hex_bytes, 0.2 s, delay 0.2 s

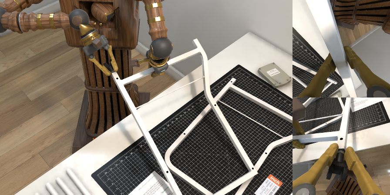R -117 857 863, 52 73 -44, -85 42 -31, 15. L 40 903 905, -9 91 40, -49 -39 78, 10. Camera 1878, 1 76 65, 100 -1 0

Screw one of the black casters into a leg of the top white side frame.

80380D8018B67F4964F1A800800800800800800FFF
